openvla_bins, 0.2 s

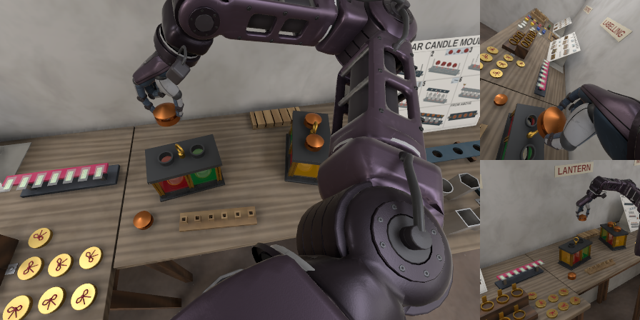R -143 -96 400, 1 57 82, -97 -19 14, 25, tips 12 12 104, 16 62 105, 6 38 53, -9 36 47, -18 35 43. Base. Head -40 55. Camera 578, 0 -57 -82

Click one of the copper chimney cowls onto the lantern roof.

110 145 160 129 132 135 33 129 128 128 128 128 128 128 128 128 128 128 128 128 128 128 128 128 128 128 128
